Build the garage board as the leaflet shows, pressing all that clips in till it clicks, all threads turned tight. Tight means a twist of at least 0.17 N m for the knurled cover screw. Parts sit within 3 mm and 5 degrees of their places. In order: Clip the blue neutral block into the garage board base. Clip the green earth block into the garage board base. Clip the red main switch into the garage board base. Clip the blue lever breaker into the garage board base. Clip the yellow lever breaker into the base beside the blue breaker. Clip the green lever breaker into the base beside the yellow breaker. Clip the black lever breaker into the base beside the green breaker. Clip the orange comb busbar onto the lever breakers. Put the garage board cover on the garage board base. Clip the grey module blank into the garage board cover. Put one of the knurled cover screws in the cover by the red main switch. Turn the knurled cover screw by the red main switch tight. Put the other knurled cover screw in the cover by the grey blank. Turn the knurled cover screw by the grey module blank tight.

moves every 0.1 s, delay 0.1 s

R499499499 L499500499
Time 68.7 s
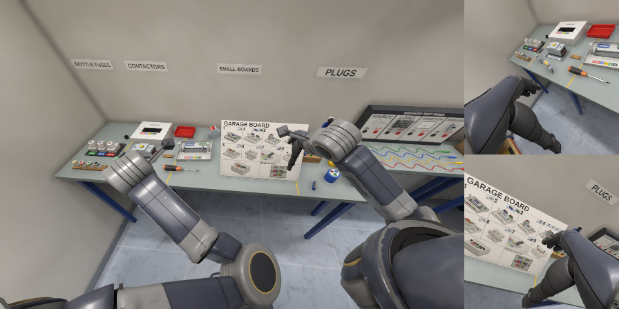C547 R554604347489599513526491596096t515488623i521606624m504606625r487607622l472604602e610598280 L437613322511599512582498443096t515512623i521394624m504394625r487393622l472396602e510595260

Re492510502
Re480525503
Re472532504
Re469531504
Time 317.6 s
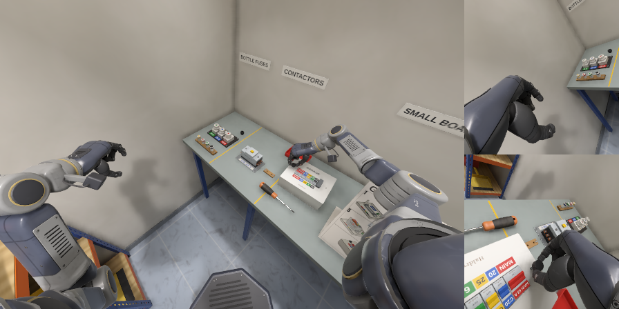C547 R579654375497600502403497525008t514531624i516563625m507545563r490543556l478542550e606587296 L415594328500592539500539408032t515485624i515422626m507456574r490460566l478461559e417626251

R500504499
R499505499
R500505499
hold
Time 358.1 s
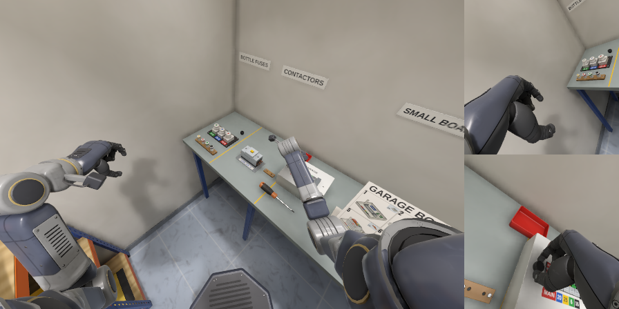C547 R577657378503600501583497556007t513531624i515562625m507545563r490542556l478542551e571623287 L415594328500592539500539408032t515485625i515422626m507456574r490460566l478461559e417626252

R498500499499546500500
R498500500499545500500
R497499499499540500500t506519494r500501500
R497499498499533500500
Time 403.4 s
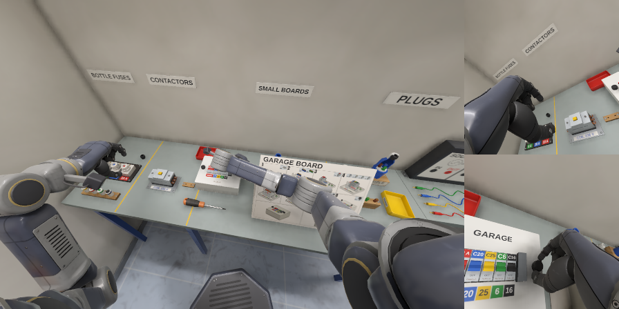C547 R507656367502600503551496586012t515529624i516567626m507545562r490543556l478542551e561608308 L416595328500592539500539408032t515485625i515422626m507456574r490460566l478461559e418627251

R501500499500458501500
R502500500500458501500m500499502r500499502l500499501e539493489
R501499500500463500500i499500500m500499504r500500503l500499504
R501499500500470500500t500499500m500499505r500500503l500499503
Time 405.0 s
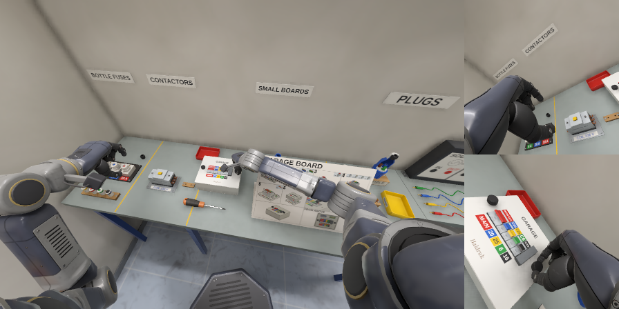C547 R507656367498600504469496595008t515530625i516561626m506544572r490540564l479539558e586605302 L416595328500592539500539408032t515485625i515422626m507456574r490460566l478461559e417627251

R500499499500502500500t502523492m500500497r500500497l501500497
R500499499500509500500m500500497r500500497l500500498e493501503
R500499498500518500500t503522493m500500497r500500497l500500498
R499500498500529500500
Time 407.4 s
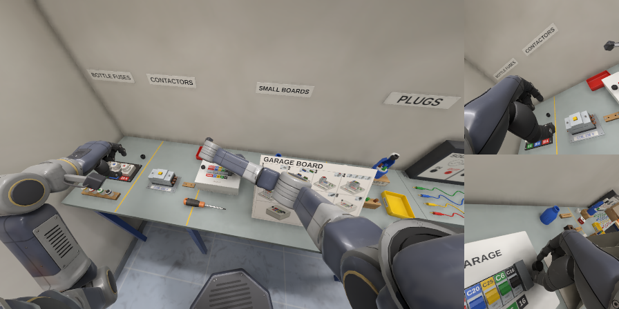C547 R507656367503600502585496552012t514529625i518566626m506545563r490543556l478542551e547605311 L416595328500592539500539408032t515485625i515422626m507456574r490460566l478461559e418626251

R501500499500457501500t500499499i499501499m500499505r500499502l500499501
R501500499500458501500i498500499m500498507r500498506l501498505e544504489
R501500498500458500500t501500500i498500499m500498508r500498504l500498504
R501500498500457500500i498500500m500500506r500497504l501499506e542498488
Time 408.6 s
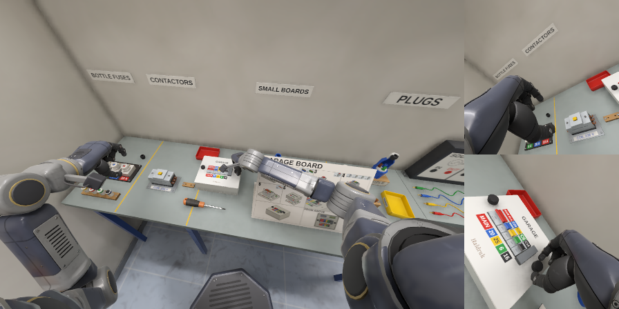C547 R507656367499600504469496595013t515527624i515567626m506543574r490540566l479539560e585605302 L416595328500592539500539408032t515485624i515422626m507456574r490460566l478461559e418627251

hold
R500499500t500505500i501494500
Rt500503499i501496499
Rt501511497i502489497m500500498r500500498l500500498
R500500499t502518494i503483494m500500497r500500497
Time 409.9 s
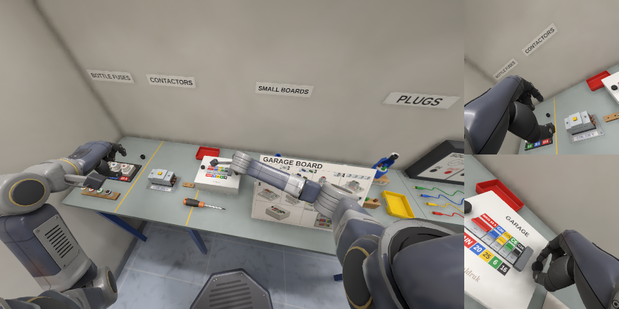C547 R507656367500600503510497599006t512531624i517561626m507543566r490540559l479540554e577609303 L415595328500592539500539408032t515485625i515422626m507456574r490460566l478461559e417627251

R498500498501543499500t507521493m500501498l500501498e454498514
R497500498500543499500
R497500498500543500500t508520493m500501498r499501499
R497500498500543500500
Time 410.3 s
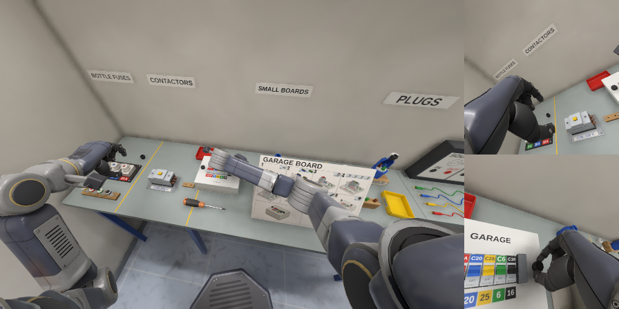C547 R507657367503600503568496573007t513531624i517561626m507544564r490541557l478541552e558609308 L415595328500592539500539408032t515485625i515422626m507456574r490460566l478461559e417627251

R498500498500540500500e457485510
R498500498500535500500r500502499l500501499
R498499499500525500500
hold
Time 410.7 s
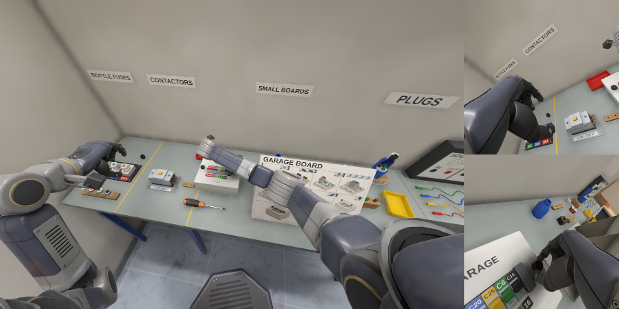C547 R507656367504600501597496526007t515532624i517562626m507545563r490543556l478542551e541604311 L416595328500592539500539408032t515485625i515422626m507456574r490460566l478461559e418627251

R499500499500503500500
hold
hold
R501499499t502510498i500489497
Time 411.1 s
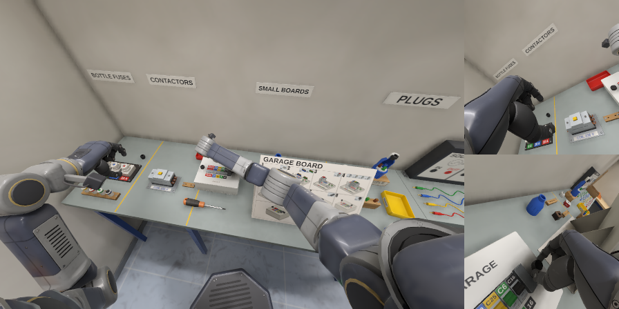C547 R506656367504600501598496520007t516532624i517562626m507545563r490543556l478542551e537602312 L416595328500592539500539408032t515485625i515422626m507456574r490460566l478461559e418627252

R501499500500498501500t499500500i500499500
R501499500500491501500t499499500i500502500
R501499500500482500500t500498500i501503500
R501499500500470500500t500497500
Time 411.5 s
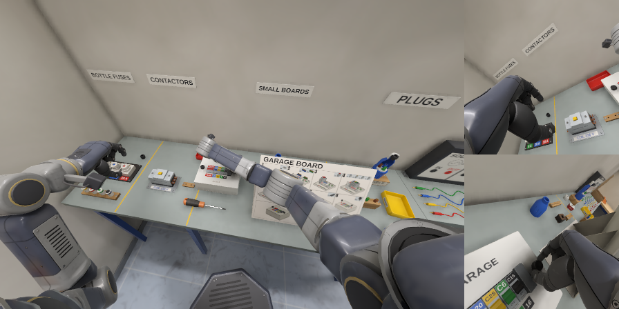C547 R507656367504600501594496534010t516530624i517565626m507545563r490543556l478542551e542604311 L416595328500592539500539408032t515485625i515422626m507456574r490460566l478461559e418627251

R501499499500462500500e539512495
R502500498500458500500t500497500i500501500
R502500498500458500500t500499500i499501500m500499504r500499502l500499501
R501500498500458501500m500499506r500498506l501498505e544505488
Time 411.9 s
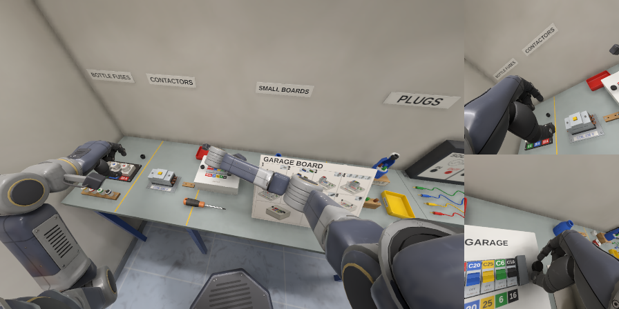C547 R507656367503600503564496577013t516527624i517566626m507545563r490543556l478542551e555608309 L416594328500592539500539408032t515485624i515422626m507456574r490460566l478461559e417626252

R501500499500457501500t499500500i498500499m500500507r500499504l500498504
R501500499500457500500m500500506r500497504l501498504e542498488
R501499499500459500500m500500502r500498504l501499504
R501499500500463500500m500500502
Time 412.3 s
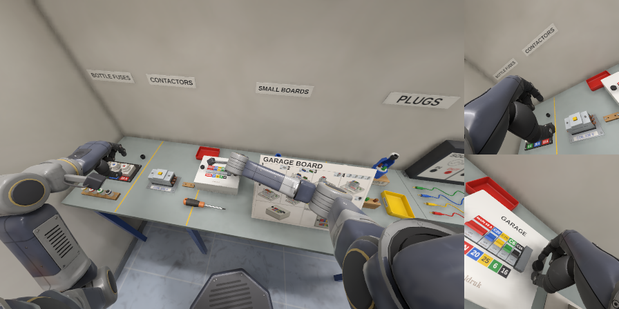C547 R506656367501600504505496600013t515527624i515567625m507544571r490540561l478539556e574609304 L416595328500592539500539408032t515485625i515422626m507456574r490460566l478461559e417626251

R501499501500470501500m500500502l500500503e524489497
R501499501500483501500r500500502
Rm499500502
R500499499500499500500r500501501
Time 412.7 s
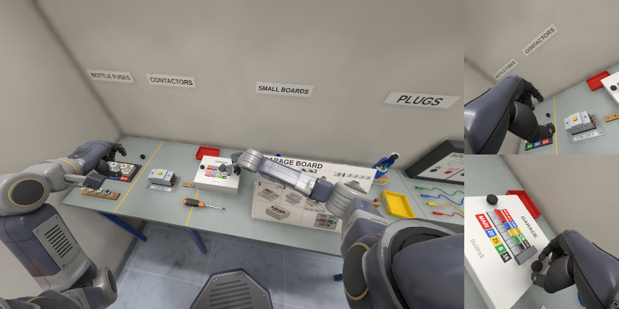C547 R506656367499600504469496595013t515527624i515567625m507543573r490539565l478539559e584606302 L415594328500592539500539408032t515485625i515422626m507456574r490460566l478461559e417626252

R500499499r500501501
Rm500500501
Rt500504500i500497500
Ri500496500
Rt500504500
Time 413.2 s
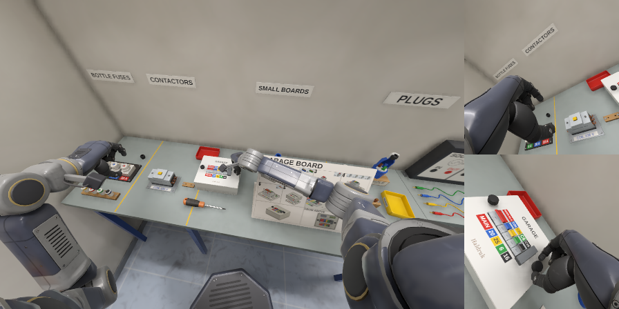C547 R506656367499600504469496595012t515528624i515566625m506543574r490540566l478539559e585605302 L416594328500592539500539408032t515485625i515422626m507456574r490460566l478461559e417626252

Rt500499500i500496500
Rt500501500i500499500
Rt501509498i501492498m500500499r500500499l501500499
R500500499t501517495i502486495m500500497r500500497l501500497
Rt502521493i503482493
Rm500500497r500500497l501500497
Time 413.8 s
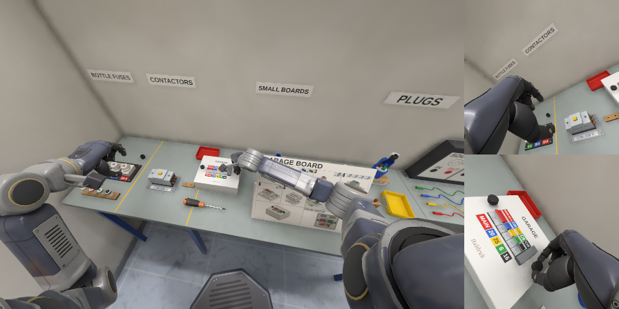C547 R506656367499600504469496595008t515530624i515562625m506543573r490540565l479539558e584606302 L416594328500592539500539408032t515485625i515422626m507456574r490460566l478461559e417626252

Rt502520493i503482493m500500497r500500497l501500497
R500499499500502500500i503482494m500500497
R500499499500509500500m500500497r500500497l500500498
R499500499500518500500m500500497r500500497l500500498
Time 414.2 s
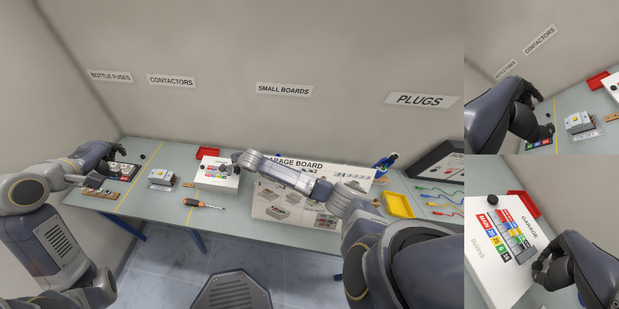C547 R506656367499600504470496595007t515531624i515562625m506544569r490540561l480539555e584606302 L415594328500592539500539408032t515485624i515422626m507456574r490460566l478461559e417626252

R499500498500529500500
R499500498500538500500m500500497r500501498l500501498e466507509
R499501498500543500500
R499500498500543499500
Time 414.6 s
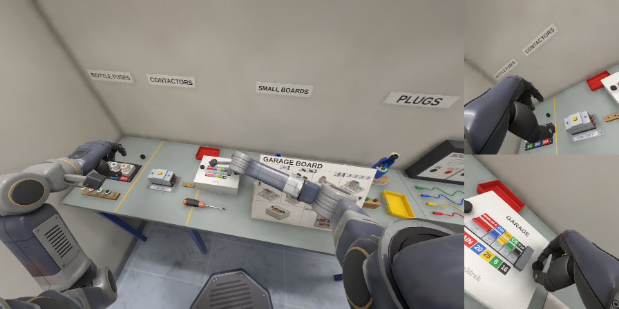C547 R506656367500600503510497599007t513531624i515562625m506544566r491540558l479539552e574610303 L415595328500592539500539408032t515485625i515422626m507456574r490460566l478461559e417626252

R498500498500543499500t505519494m500501498r499501499l500501499e454495514
R498500498500543500500
R498500498500543500500
R498500498500542500500i503481493r500501499l500501500
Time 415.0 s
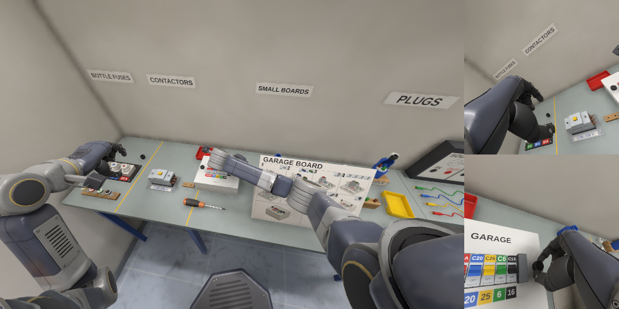C547 R506656367502600503568496573007t513532624i515562625m506544563r490541557l479541551e555609308 L416595328500592539500539408032t515485625i515422626m507456574r490460566l478461559e418627251

R499500497500538500500
R499500497499531500500
R499500497499518500500
hold
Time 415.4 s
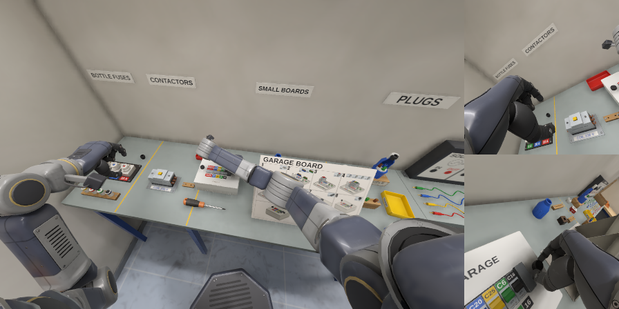C547 R506656367504600501597496525007t515532624i515563625m506545563r490542556l478542551e539604311 L416595328500592539500539408032t515485625i515422626m507456574r490460566l478461559e418627251

hold
hold
R501499499t502513496i502485495r500501500
R502499499500498500500t501505499i501495499e504498503
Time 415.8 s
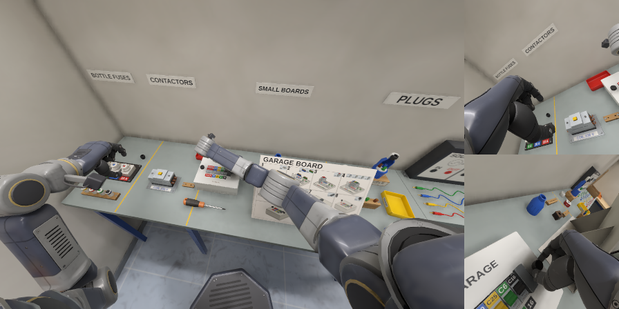C547 R506656367504600501598496520007t515532624i515563625m506545563r490542556l478542551e537603311 L416595328500592539500539408032t515485624i515422626m507456574r490460566l478461559e418627251

R502499499500491500500t500499500i500501500r500499500
R501499499500482501500t500498500i500502500r500499500
R501500499500470501500t500497500i500503500
R501500500500461500500t499498500
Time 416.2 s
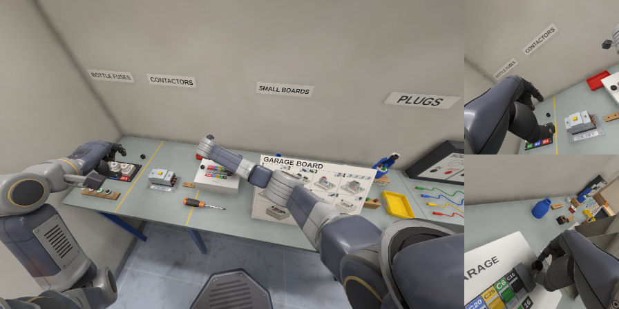C547 R506656367504600501594496534009t516530624i515565626m506545563r490542556l478542551e542604311 L416595328500592539500539408032t515485624i515422626m507456574r490460566l478461559e418626251

R502500499500458500500e542510493
R501499499500458500500t500499500m500499504r500499502l500499501
R501499499500458500500t500499500m500499506r500498503l500500503
R501500498500458501500m500500503r500499506l500499503e543503487
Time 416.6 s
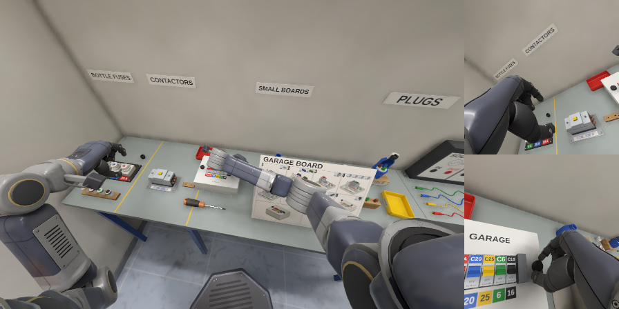C547 R506656367503600503558496582012t515528624i515567626m506544564r490542557l478542551e560609307 L416595328500592539500539408032t515485624i515422626m507456574r490460566l478461559e418626251

R501500499500458501500m500500506r500500504l501497504
R502500499500458500500t500499500m500500505r500500503l501498505
R501499500500463500500m500500505r500500502l500500503e532491493
R501499501500470501500r500500502l500501503
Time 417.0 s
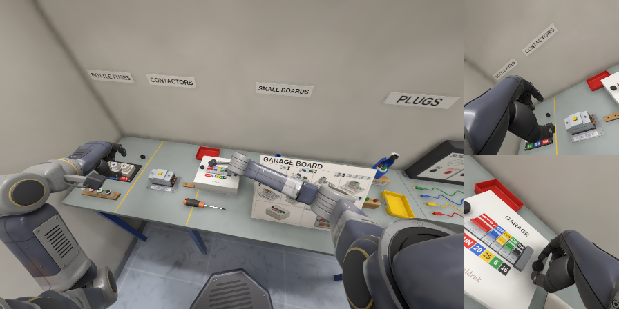C547 R506656367500600504490496599013t515527624i515567626m507543572r490540563l479539557e580609301 L416595328500592539500539408032t515485625i515422626m507456574r490460566l478461559e417627251

R501499500500483501500m500500502r500500502l500500502
R500499499500494500500r500500502
Rr500500502
hold
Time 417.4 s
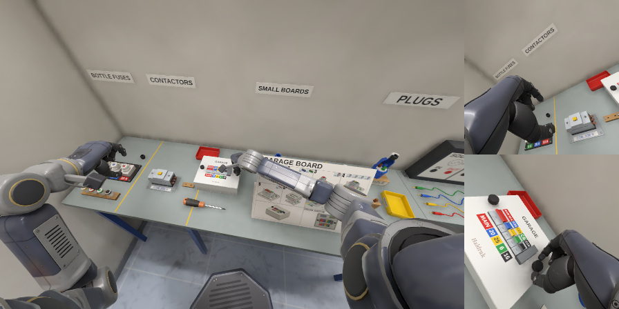C547 R506656367499600504469496595013t515527624i515567626m507543574r490540565l478539559e584607301 L415595328500592539500539408032t515485625i515422626m507456574r490460566l478461559e417627251

R501500500t500503500i500495500
Rt500504500i500494500
Rt500504500i500494499
Rt500499500
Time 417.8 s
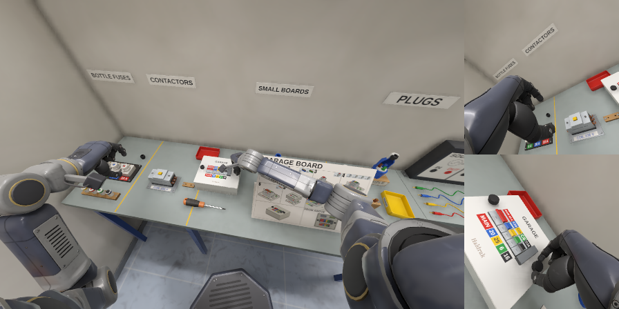C547 R506656367499600504469496595010t515529624i515564626m507543574r490540566l478539559e584607301 L416595328500592539500539408032t515485625i515422626m507456574r490460566l478461559e418627251

Rt500507498i501491497m500500499r500500499l501500499
Rt501515496i503484495m500500497r500500497l501500497
Rt502520494i504480493
R500499499i503481493m500500497r500500497l501500497
R500499499500502500500t502520494i503481493m500500497r500500497l500500498
R500499499500509500500m500500497l500500498
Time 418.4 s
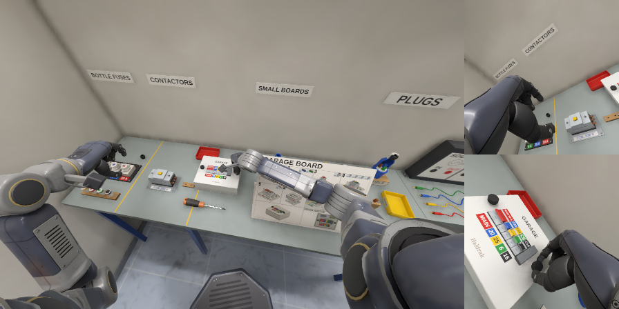C547 R506656367499600504469496595007t515530624i516561625m507543571r490540563l479539557e584607301 L416595328500592539500539408032t515485625i515422626m507456574r490460566l478461559e417627251

R499499498500518500500i503481493m500500497r500500497l500500498
R499500498500529500500e475508506
R499500498500538500500m500500497r500500497l500501498
R499500498500543500500e459504513
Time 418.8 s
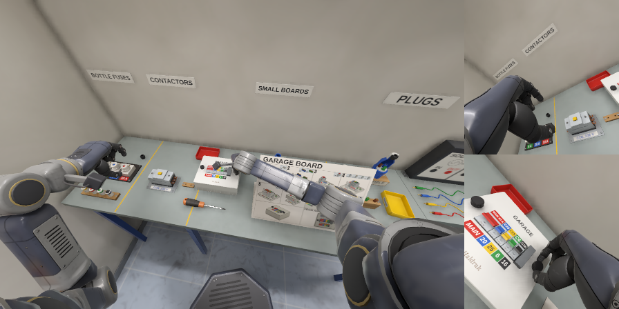C547 R506656367500600503495497600007t513531624i516561625m507544568r491540560l479539554e578609302 L415595328500592539500539408032t515485625i515422626m507456574r490460566l478461559e417627251

R499500498500544499500t506519494m500500497r499501498l500501498
R499500498500543499500
R498500498501543499500e454491513
R498500498500543500500m500501498r500501499l500501499
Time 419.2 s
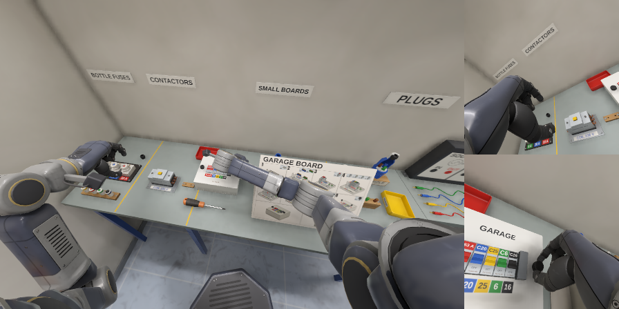C547 R506656367502600503562497578007t513531624i516562625m507544564r490541557l479541552e555609308 L416595328500592539500539408032t515485625i515422626m507456574r490460566l478461559e417626252

R498499498500542500500
R498499498500537500500
R498499498500531500500r500502499
R499499498500518500500
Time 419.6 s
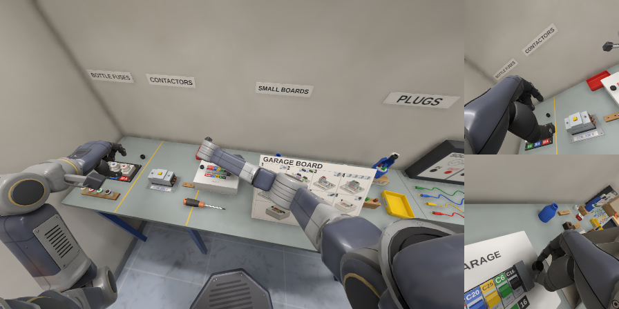C547 R506656367503600501593496536007t514531624i516562625m507545563r490541556l478541551e542605310 L416595328500592539500539408032t515485624i515422626m507456574r490460566l478461559e417626251

R499499498500506500500
hold
hold
R501499499t504514496i502485495
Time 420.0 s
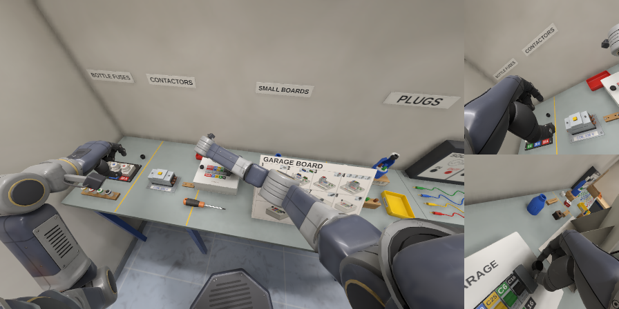C547 R506656367504600501598496520007t514531624i516562626m507545562r490543556l478541551e537603311 L416595328500592539500539408032t515485624i515422626m507456574r490460566l478461559e417626251

R501499499500498500500t501505499i500495499
R501499499500491500500t500499500i500501500
R501499499500482500500t500498500i500502500
R501499499500471500500t500496500i500503500e530510497
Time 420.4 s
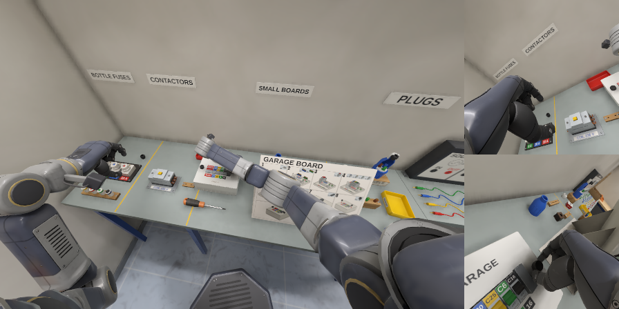C547 R506656367504600501596496526009t515530624i515563626m507545562r490543556l478541551e539604311 L416595328500592539500539408032t515485625i515422626m507456574r490460566l478461559e418626251

R501499499500462501500
R501500498500458501500m500500501
R501500498500457500500m500499505r500499502l501498503e544509490
R501500499500457500500m500499506r500498506l501498505
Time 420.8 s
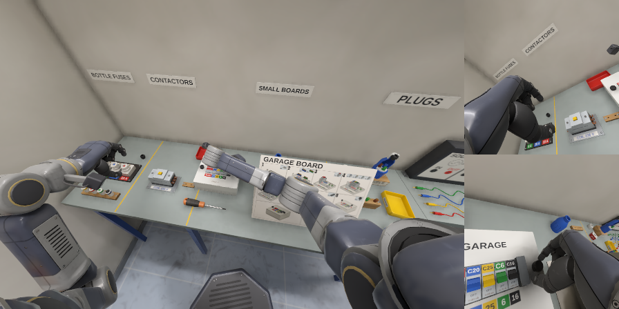C547 R506656367502600503570496571014t514527624i515566626m507545563r490543556l478541551e554609308 L416595328500592539500539408032t515485625i515422626m507456574r490460566l478461559e418626251

R501500499500458500500m500499505r500498504l500499504
R501500499500458500500t501500500r500497504l500499502e541499487
R501499499500458500500m500500502r500498503l500500502
R502499500500463501500m500500502r500499503
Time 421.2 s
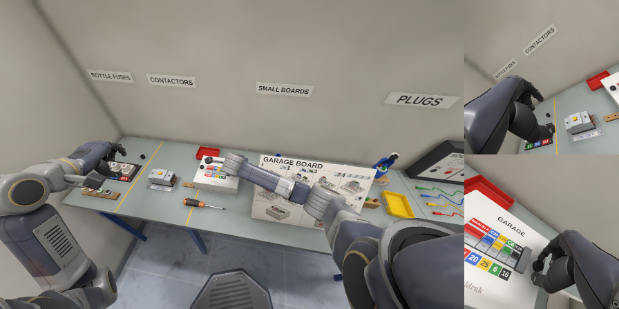C547 R505657366501600504513496599013t515527624i515566626m507543569r490540561l478539555e573611303 L416595328500592539500539408032t515485624i515422626m507456574r490460566l478461559e418627251

R501499500500470501500r500500502e525490497
R501499500500483500500m499500502r500500502l500500502
R501499500500494500500m499500502
Rm500500502r500501501
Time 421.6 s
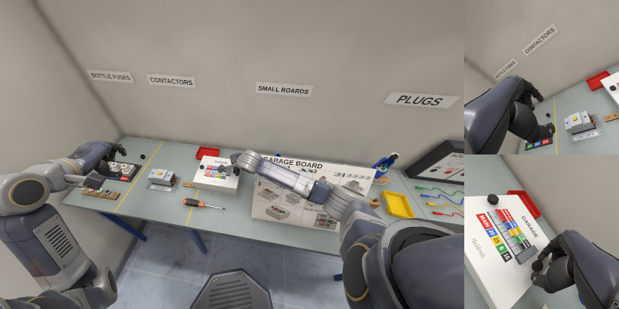C547 R505656367499600504470496595013t515527624i515566626m507543571r490539564l478539557e583607301 L415595328500592539500539408032t515485624i515422626m507456574r490460566l478461559e417626252

Rm500500502r500501501l501500501
Rt500504500i500494499m500501502
R500499500t500505500i500493499
Ri500493500l500500501
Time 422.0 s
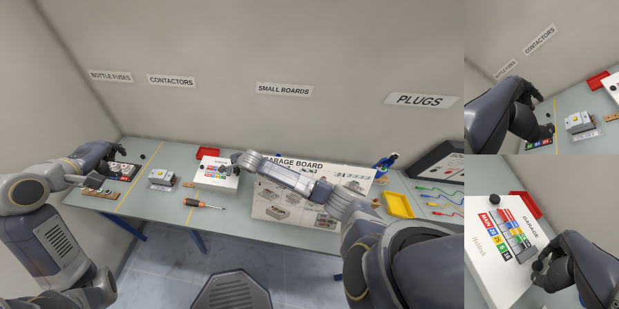C547 R506656367499600504469496595012t515527624i516565626m506543573r490540566l479539559e584607301 L416595328500592539500539408032t515485625i515422626m507456574r490460566l478461559e417626252

R499499500500501500500t500501500i500498500
R500500500500503500500t500508498i501492498m500500499r500500499l500500499
R500500499500509500500t502516495i503485494m500500497r500500497l500500497
R500500498500518500500t502522493i503481493
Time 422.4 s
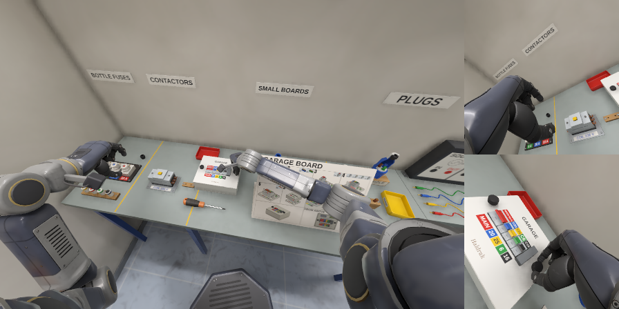C547 R505656367499600504471496596009t515528625i515562626m506544574r490540566l479539559e583607301 L416595328500592539500539408032t515485625i515422626m507456574r490460566l478461559e417626252

R499500498500529500500i503482493m500500497r500500497l501500497
R499500498500538500500t504521493i503481493m500500497r500500497e466506510
R499500498500542500500m500500497l501501498
R498500498500543499500m500500497r500500497l500500498
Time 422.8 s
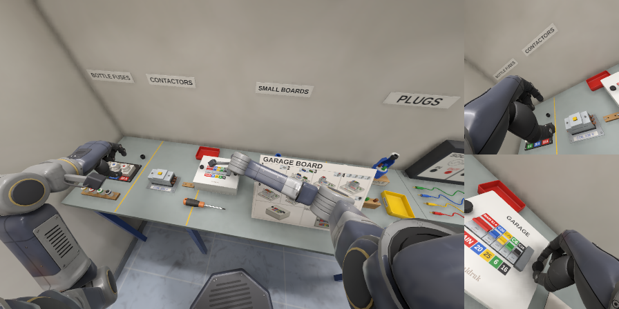C547 R505656367500600503511497599007t513530624i516561625m506544570r490540562l479539556e573611303 L415595328500592539500539408032t515485625i515422626m507456574r490460566l478461559e417626252

R498500498500543499500e454494514
R498500498500543500500t506520493m500500497r500501497l500500498
R498500498500543500500
R498500498500541499500
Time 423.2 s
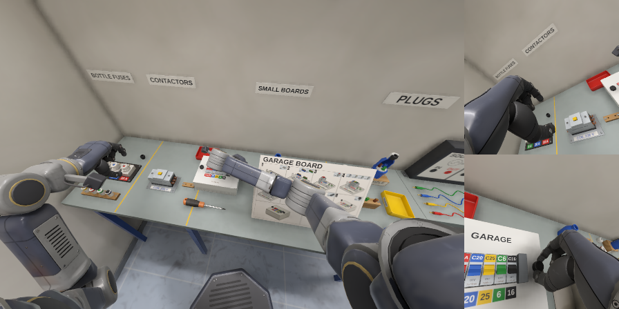C547 R505657367502600503569497572007t513531624i516562626m506544567r491540559l479540554e554610308 L416595328500592539500539408032t515485625i515422626m507456574r490460566l478461559e417627251

R498499498500537500500t506519494i503480492m500500497r499501499l500501499
R498499498500531500500
R498499498499518500500
Rm500501499r500501499l500501499
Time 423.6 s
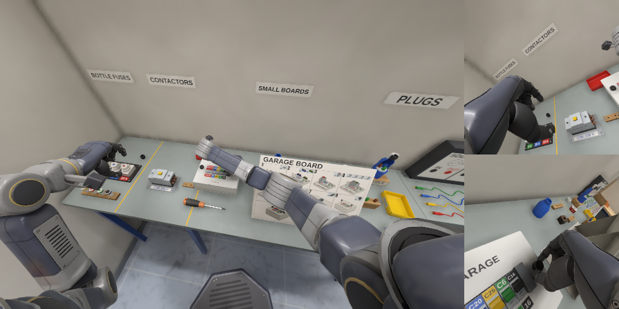C547 R505657367504600501597496525007t514532624i515562626m507544563r490541557l479541552e537604310 L416595328500592539500539408032t515485625i515422626m507456574r490460566l478461559e418627251

hold
hold
R501499498t503510498i502489497
R502499498500498501500t499500500i500500501m500499500l500499501
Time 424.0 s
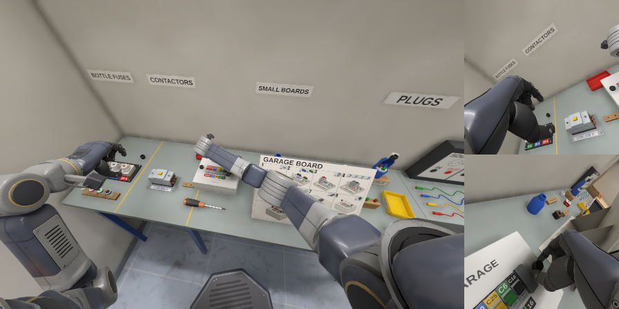C547 R505657366504600500598496520007t514532624i515562626m507545562r490542556l478542551e535603310 L416595328500592539500539408032t515485625i515422626m507456574r490460566l478461559e418627251

R501499498500491501500t500499500i500502500e512503501
R501499499500482500500t499497500i499503500
R501499499500470500500r500499500
R501500499500461500500
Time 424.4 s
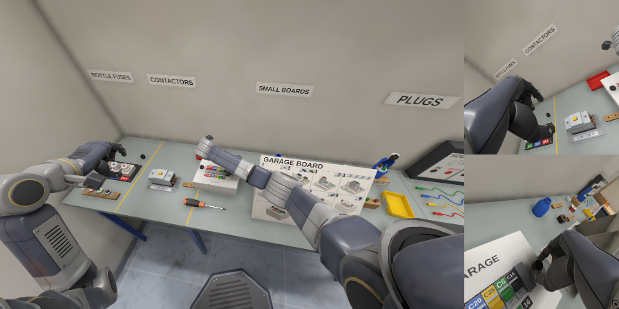C547 R505656366504600501594496534010t515530624i515565626m507544562r490542556l478541552e541605310 L416595328500592539500539408032t515485625i515422626m507456574r490460566l478461559e418626251

R502500499500458500500i500501500m500500501r500500501e543512492
R501500499500458501500t500499500m500501503r500499502l501500502
R501500499500458501500t501499500i500500499m500499504r500501504
R501499499500458500500m500499508r500499504l501499505e543503488
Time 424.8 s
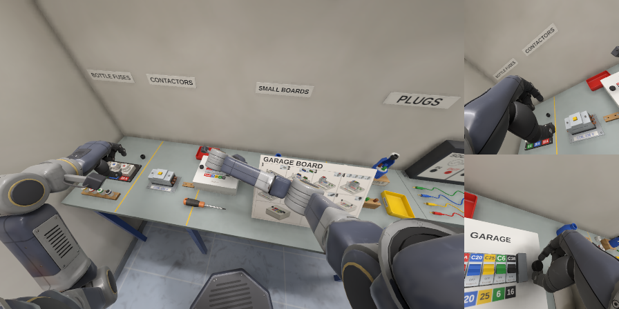C547 R505656366502600503558497582013t514528624i515567626m507544563r490541557l478541553e558610307 L416595328500592539500539408032t515485625i515422626m507456574r490460566l478461559e418626251

R501499499500458500500m500500505
R501499499500458501500m500500503r500500502l500500503e539495489
R501500499500463501500m500500502r500500502l500500502
R502499500500470501500r500500502
